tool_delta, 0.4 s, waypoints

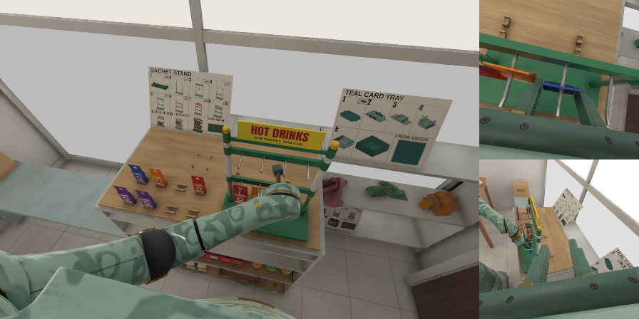R 467 189 279, -74 40 54, 40 -39 83, 31. L 120 620 347, 11 86 50, 98 0 -21, 51. Base. Head 12 50. Camera 773, 0 77 64, 100 0 0

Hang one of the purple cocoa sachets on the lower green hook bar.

R500501500 L498496455501499499500 E498499
